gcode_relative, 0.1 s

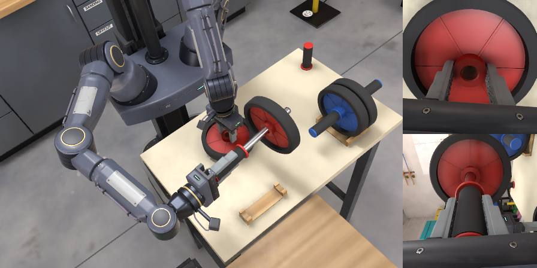R 600 -84 227, -18 98 0, 0 0 -100, 30. L 411 12 44, 0 0 -100, -98 -18 0, 39. Camera 1050 -310 1037, -56 21 -80, 53 83 -15

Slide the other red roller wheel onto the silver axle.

T1 G91 G1 X0.0 Y0.0 Z0.0 A0.0 B0.0 C0.0 S0.2
T2 G91 G1 X0.7 Y4.3 Z17.9 A-1.0 B0.1 C0.0 S29.1
